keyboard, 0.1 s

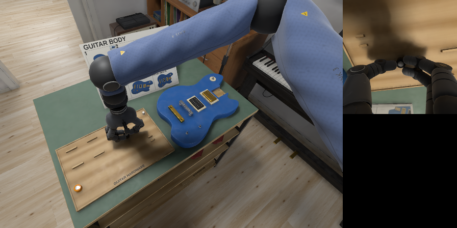R -156 670 374, 0 100 0, -92 0 -39, 12, tips 0 -18 159, 15 17 161, -15 16 160. Base. Camera 699, 4 81 59, 100 -5 0

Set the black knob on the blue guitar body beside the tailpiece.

> d8 r10 q3 x12
